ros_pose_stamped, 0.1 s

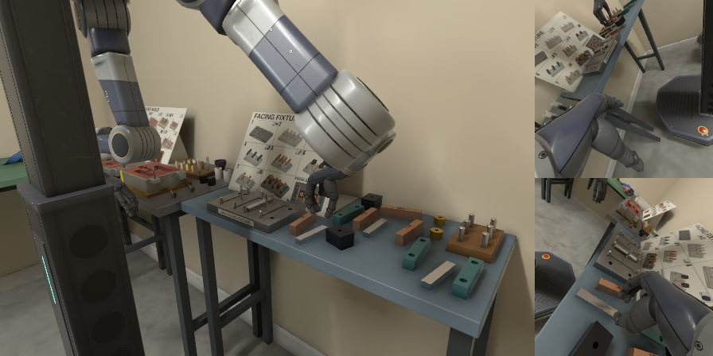R 367 -210 883, 0 5 -100, 10 99 5, 25, tips 15 27 124, 24 67 125, 6 66 125, -10 41 66, -22 39 59. L 53 321 837, 0 0 -100, -70 71 0, 96, tips 15 12 123, 21 -106 124, 4 -106 125, -13 -107 122, -28 -104 102. Base. Camera -251 -640 1203, 68 67 -30, 69 -72 -4
right_pose: {position: {x: 0.3672, y: -0.2102, z: 0.8826}, orientation: {x: -0.052, y: -0.998, z: -0.025, w: 0.000}}
right_gripper: {position: 0.0247}
right_thumb: {thumb_x: 0.0154, thumb_y: 0.0269, thumb_z: 0.1241}
right_index: {index_x: 0.0240, index_y: 0.0668, index_z: 0.1254}
right_middle: {middle_x: 0.0062, middle_y: 0.0665, middle_z: 0.1249}
right_ring: {ring_x: -0.0099, ring_y: 0.0407, ring_z: 0.0661}
right_little: {little_x: -0.0217, little_y: 0.0387, little_z: 0.0592}
left_pose: {position: {x: 0.0529, y: 0.3206, z: 0.8375}, orientation: {x: -0.378, y: 0.926, z: 0.000, w: 0.001}}
left_gripper: {position: 0.0960}
left_thumb: {thumb_x: 0.0151, thumb_y: 0.0120, thumb_z: 0.1231}
left_index: {index_x: 0.0211, index_y: -0.1057, index_z: 0.1242}
left_middle: {middle_x: 0.0040, middle_y: -0.1062, middle_z: 0.1253}
left_ring: {ring_x: -0.0125, ring_y: -0.1069, ring_z: 0.1215}
left_little: {little_x: -0.0281, little_y: -0.1044, little_z: 0.1022}
base: {forward: 0.0000, left: 0.0000, turn_left: 0.000}

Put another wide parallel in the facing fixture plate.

right_pose: {position: {x: 0.3667, y: -0.2093, z: 0.8731}, orientation: {x: -0.051, y: -0.998, z: -0.023, w: -0.002}}
right_gripper: {position: 0.0248}
right_thumb: {thumb_x: 0.0153, thumb_y: 0.0270, thumb_z: 0.1242}
right_middle: {middle_x: 0.0062, middle_y: 0.0664, middle_z: 0.1249}
right_ring: {ring_x: -0.0099, ring_y: 0.0408, ring_z: 0.0663}
right_little: {little_x: -0.0215, little_y: 0.0387, little_z: 0.0592}
left_pose: {position: {x: 0.0525, y: 0.3207, z: 0.8374}, orientation: {x: -0.378, y: 0.926, z: 0.000, w: 0.001}}
